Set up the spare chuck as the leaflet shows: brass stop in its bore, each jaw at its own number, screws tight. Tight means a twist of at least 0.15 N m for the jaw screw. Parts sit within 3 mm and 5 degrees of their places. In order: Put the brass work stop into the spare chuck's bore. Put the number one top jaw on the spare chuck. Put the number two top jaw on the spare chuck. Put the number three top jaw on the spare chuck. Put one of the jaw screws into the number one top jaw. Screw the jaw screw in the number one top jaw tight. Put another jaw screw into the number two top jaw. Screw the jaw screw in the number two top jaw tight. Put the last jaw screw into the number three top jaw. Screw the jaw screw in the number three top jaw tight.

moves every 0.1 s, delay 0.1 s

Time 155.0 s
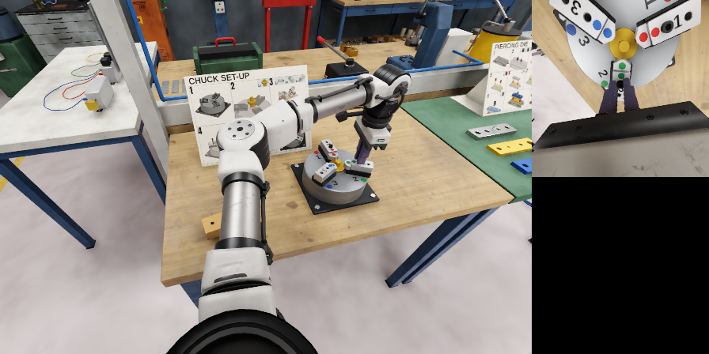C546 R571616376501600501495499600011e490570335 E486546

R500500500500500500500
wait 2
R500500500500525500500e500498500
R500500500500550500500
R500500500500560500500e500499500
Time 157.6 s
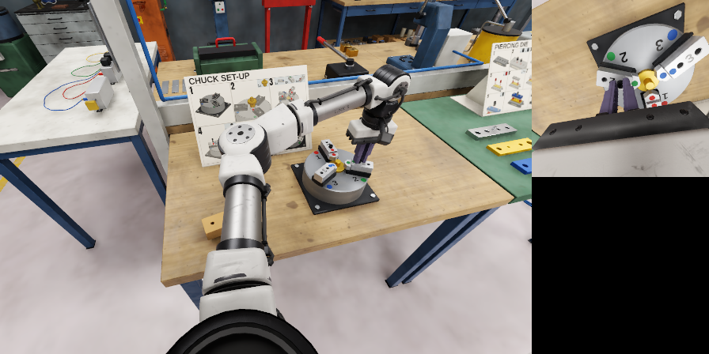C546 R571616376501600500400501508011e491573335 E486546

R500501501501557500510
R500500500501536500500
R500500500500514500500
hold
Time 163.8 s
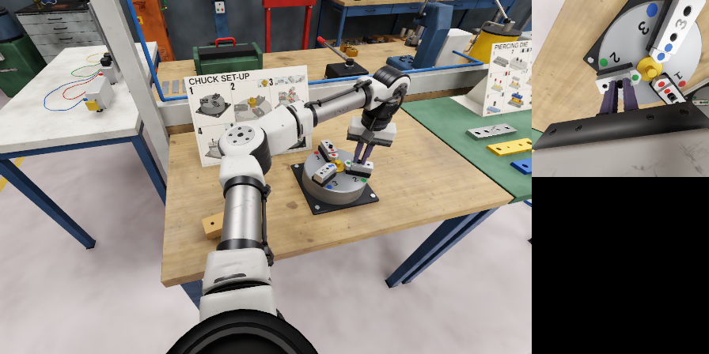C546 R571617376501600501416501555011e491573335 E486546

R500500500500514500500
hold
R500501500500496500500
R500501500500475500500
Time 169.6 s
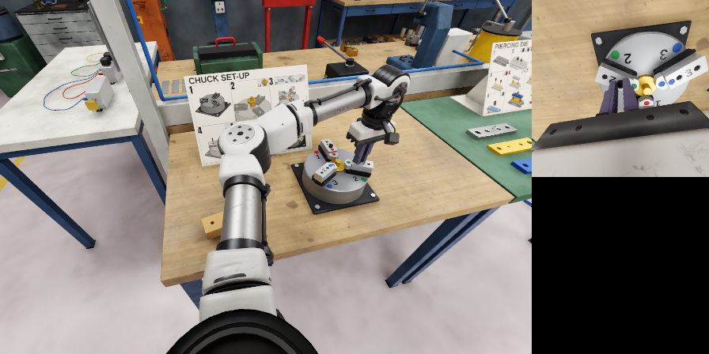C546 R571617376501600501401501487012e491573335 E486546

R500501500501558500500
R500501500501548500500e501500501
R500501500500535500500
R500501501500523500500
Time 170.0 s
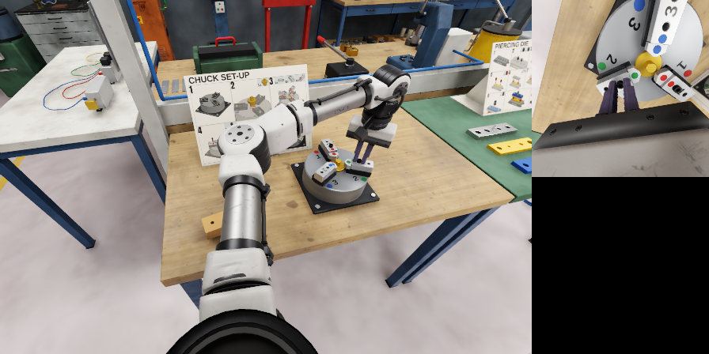C546 R571617376501600501419501559011e490573335 E486546

R500501500500515500500
R500501500500510500500
R500501500500507500500
hold
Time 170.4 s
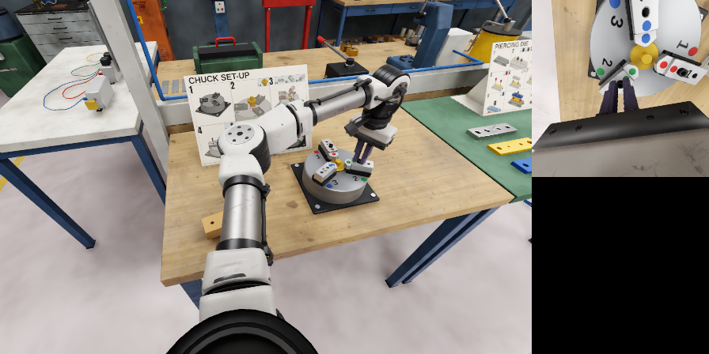C546 R571617376502600501432500574011e490573335 E486546

hold
R500501500500501500513
hold
hold
hold
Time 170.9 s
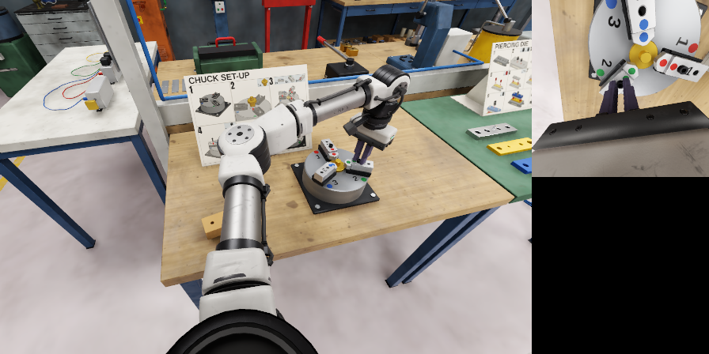C546 R571617376502600501434500575015e490573335 E486546

hold
hold
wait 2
R500495500
R498490500500499500500
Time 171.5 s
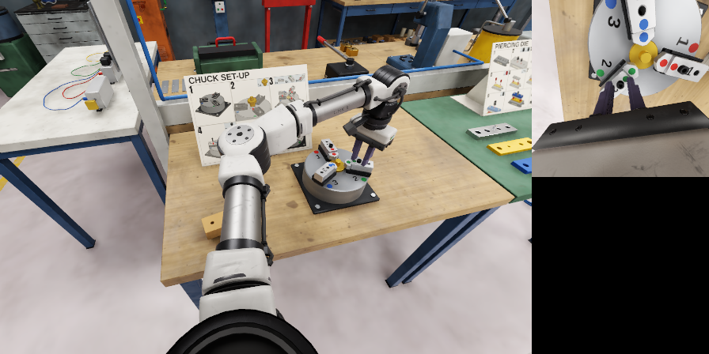C546 R571616376502600501434500575024e490573335 E486546

R488485496502495499500
R477485492504488498503e468493496
R468489490507476495500e455495493
R466494490509466492500e448500489
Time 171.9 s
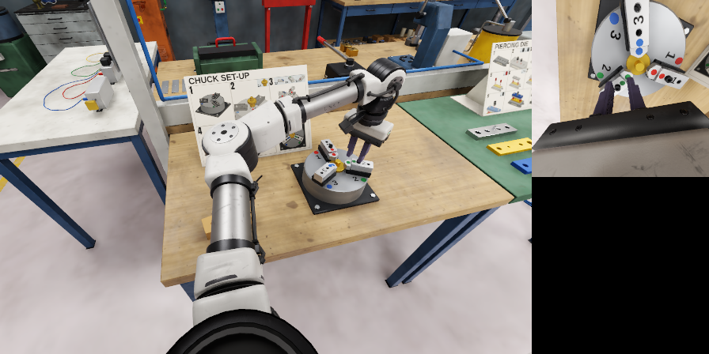C546 R562611374505600507421499561027e479571334 E486546

R465498490510462490500e448505486
R467499490510460489500e450505483
R467501490509459488500
R467501490507460487500
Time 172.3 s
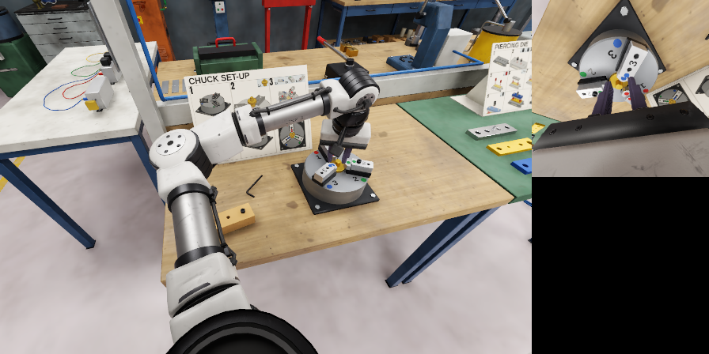C546 R548610369511596526401509508027e457573327 E486546

R466501490504460486500
R466502489502459486500
R465504487499459487500e470510480
R465505486496460488500
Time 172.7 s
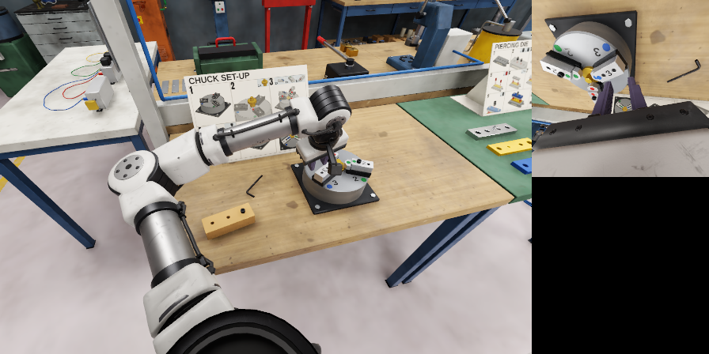C546 R531612364511593536421530447027e442579318 E486546

R464505486495460488500
R465506487495459488500
R464507486495459489500
R465507485493459490500e479501479
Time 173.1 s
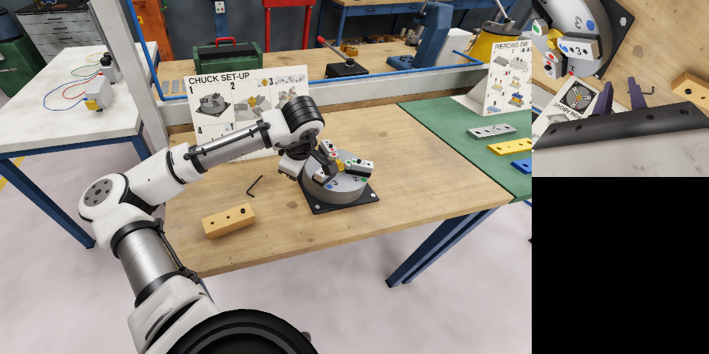C546 R518614359507594535464535414027e433586309 E486546

R465508485491460491500e479490478
R465509485489460492500e478483476
R466510484487460493500
R467510484486460494500e486492481
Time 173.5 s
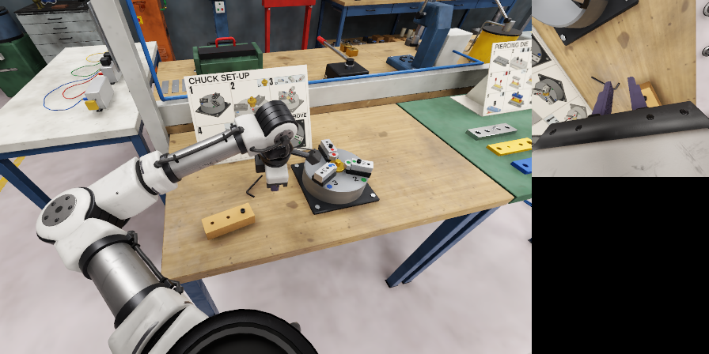C546 R503618352501598522523521405027e424582300 E486546

R468513484486461495500e485488480
R468514485488464497500
R472517486490473498500e487496480
R477519489493482499500e489498482
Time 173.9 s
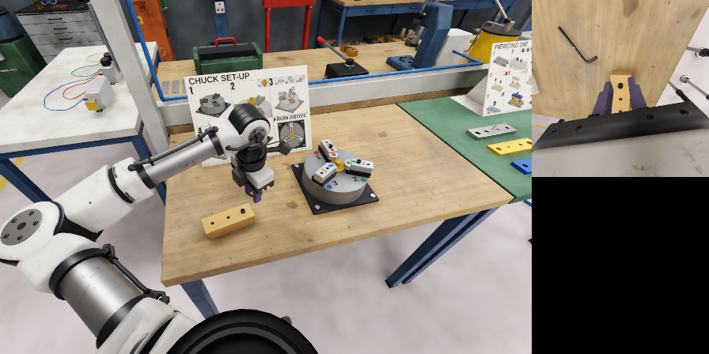C546 R489625345500600503570502429027e418580291 E486546

R485517493496491500500
R493513497498497500500
R497507499
hold
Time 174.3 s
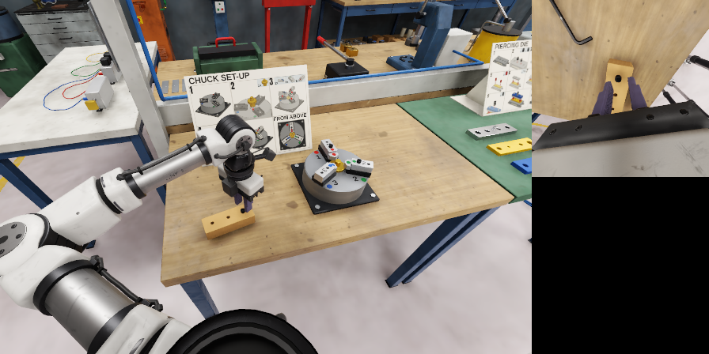C546 R486629344501600500574500433027e416581287 E486546

hold
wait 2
R500504502500499500500
R499509502
R499513502500499501500
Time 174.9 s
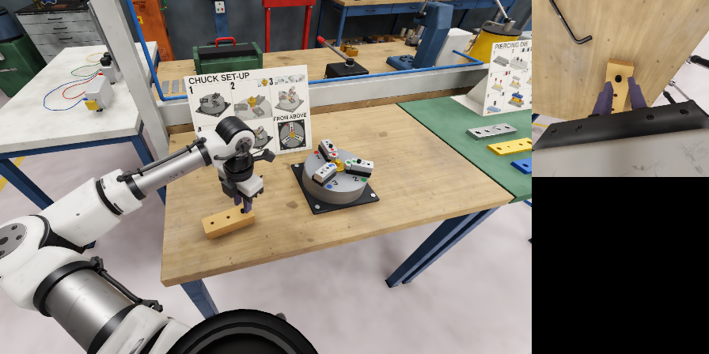C546 R486631344500600500574500433027e416582287 E486546

R499514502500499501500
R500511501
R500507500
hold
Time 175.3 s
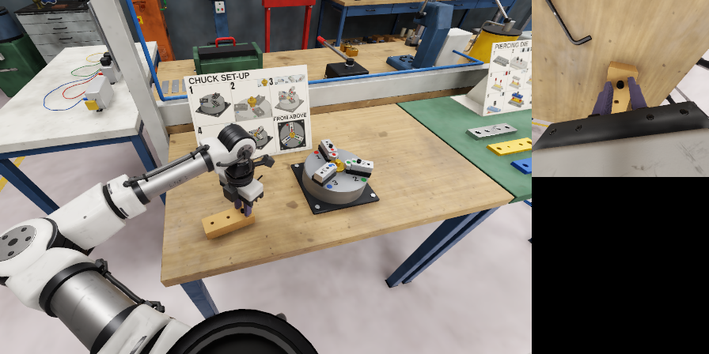C546 R486635345500600500575500434027e416584287 E486546

R500501500
hold
hold
R500501500500500500473
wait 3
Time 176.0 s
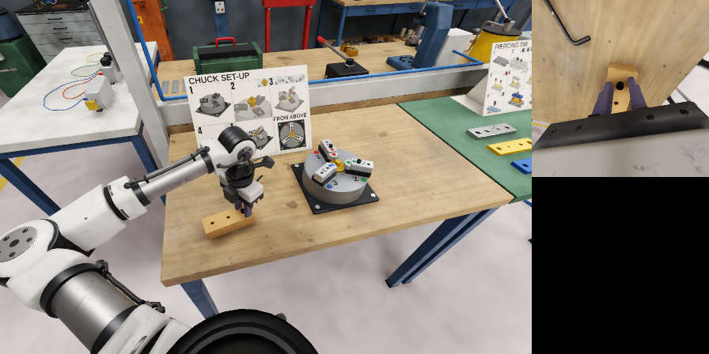C546 R486636345500600500575500434012e416584287 E486546

hold
hold
R500499500
R500496500
R500490500
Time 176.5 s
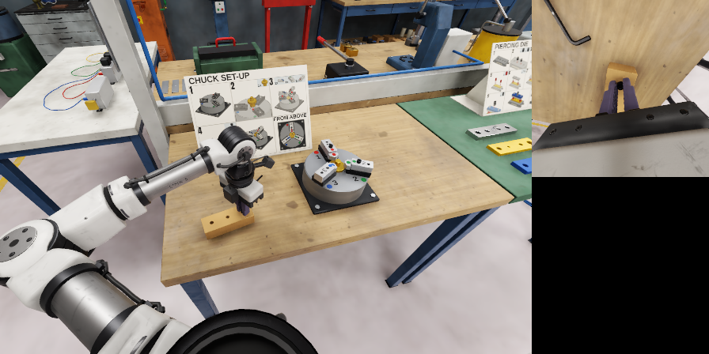C546 R486635345500600500575500434012e416584287 E486546

R500483500
R503474502501497500500e501484504
R508465505503492500500
R516463509508482499500
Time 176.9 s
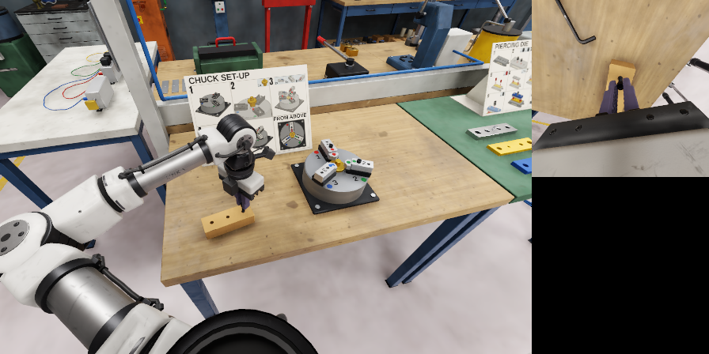C546 R487624346499600502578502438012e417578289 E486546

R524469513513471498500
R529476517516463495500e508486513
R532481518516461491500e509489514
R533484518514461488500e512492517
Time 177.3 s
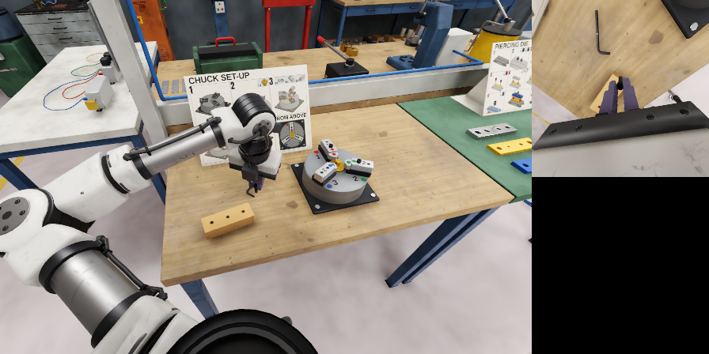C546 R498614352500597523599504483012e421572295 E486546

R534486517511460486500
R536488517506460484500
R537489517502460483500e523500528
R537491516499460483500e528496529
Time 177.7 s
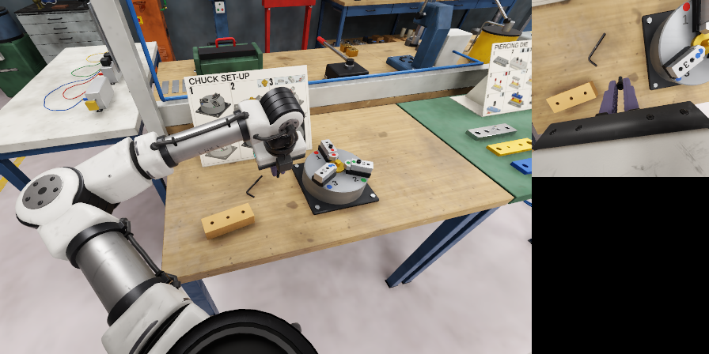C546 R515608360505594533586479547012e429571305 E486546

R537492515496460484500e530496529
R537494514492460486500e534497530
R536496512487460489500e538496530
R534498511484461493500e542495529
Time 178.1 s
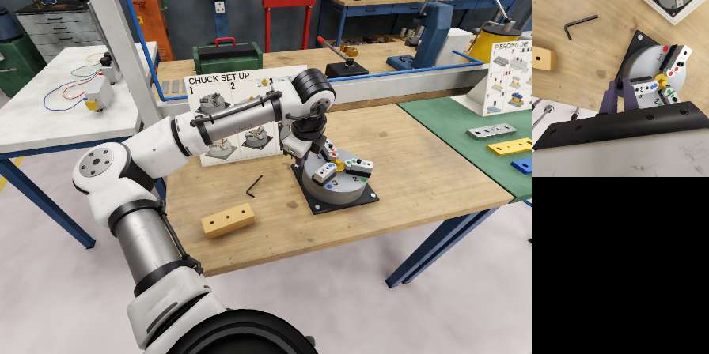C546 R529605365506597524547476585012e444569318 E486546

R532499510484463496500e545495527
R531502509485469499500e542489521
R529504509488477501500e538482515
R523505508493485501500e529487510
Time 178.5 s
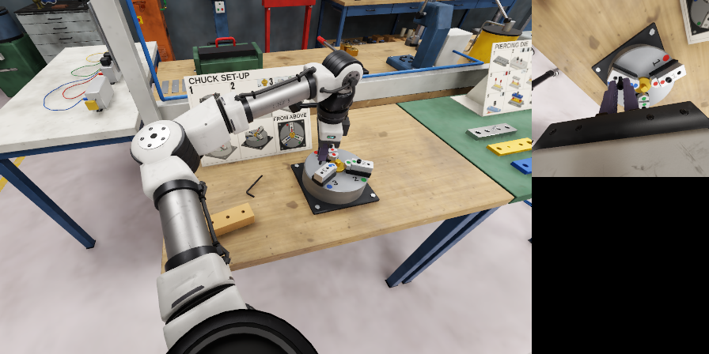C546 R544606370501600502501498600012e462564328 E486546

R515508506497493501500e517497506
R507508503499498500500
hold
hold
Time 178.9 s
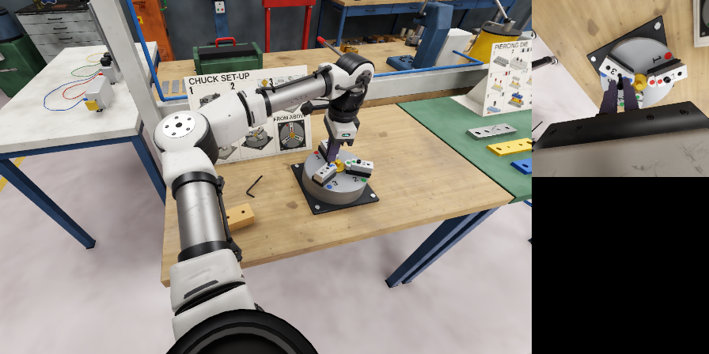C546 R547609371501600500497500600012e467564329 E486546

R500500500500500500500
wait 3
R500501500
R500502500
R500502500
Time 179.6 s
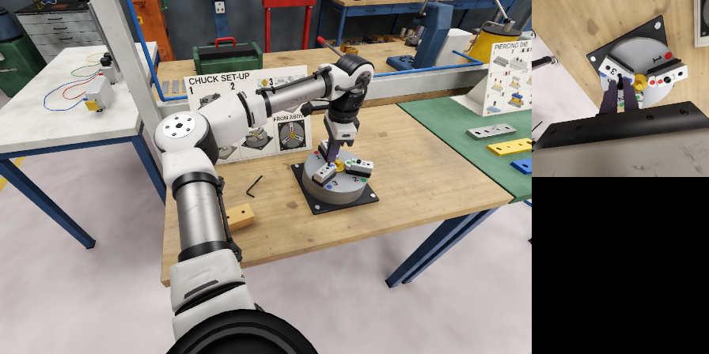C546 R547609371501600500497500600012e467564329 E486546

R500503499
R500504499
R500505500
R500505500
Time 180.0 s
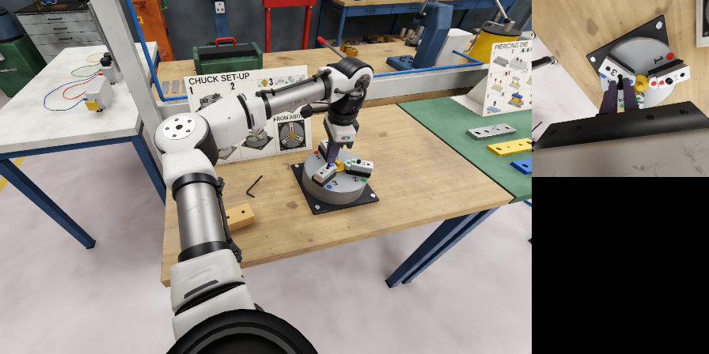C546 R547611371501600500497500600012e466565330 E486546

R500505500
R500506500
R500505500
R500505500
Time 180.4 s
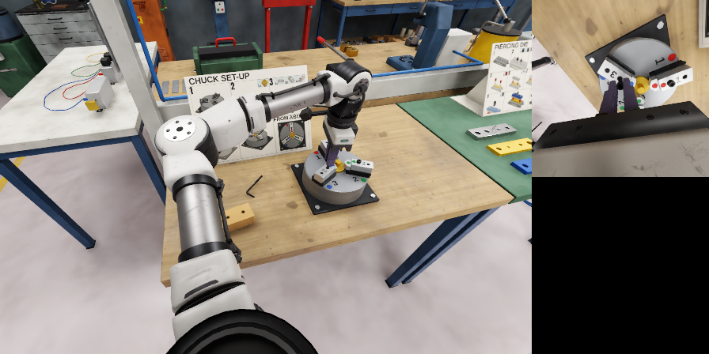C546 R546613371501600500497500600012e466566330 E486546

R500506500
R500506500
R500505500
R500505500
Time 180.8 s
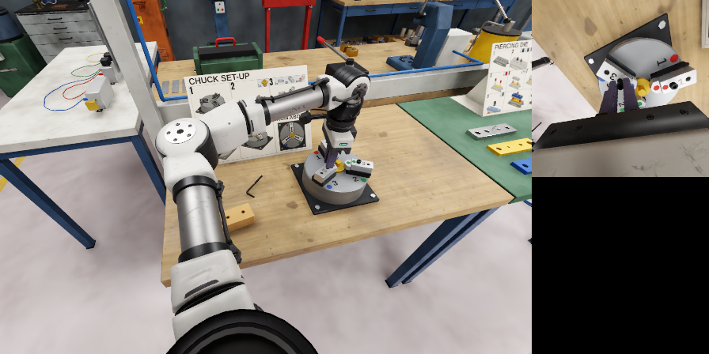C546 R546615371501600500497500600012e466567330 E486546

R500505500
R500505500
R501504501
R500500500
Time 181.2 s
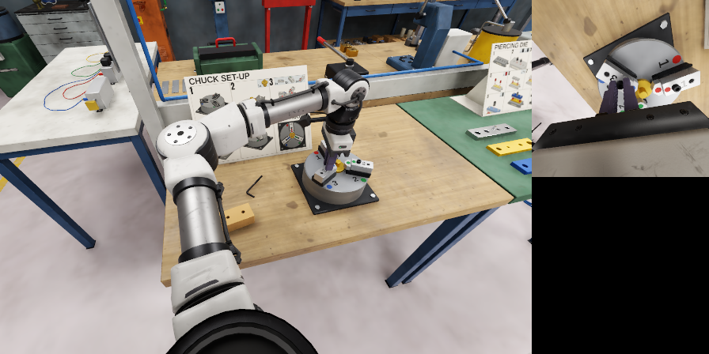C546 R546617371501600500497500600012e466568330 E486546

R500500501
hold
hold
hold
hold
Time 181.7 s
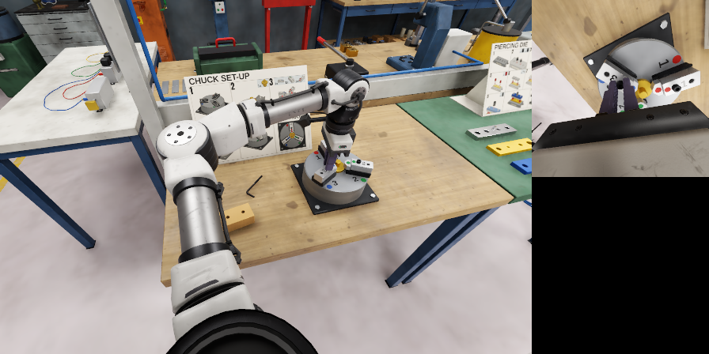C546 R546617370501600500497500600012e466568330 E486546

R501500501500525500500
R501500501500550500500e501505501
R501500501500560500500
R501500501500561500500e500502500
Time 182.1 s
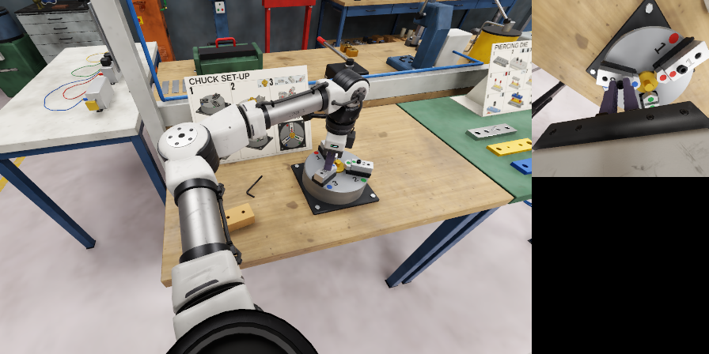C546 R546617370501600500551499586012e466571330 E486546

R501500501500562500500
R501500501500562500500
R501500501500562500500e501505501
R501500501500562500500
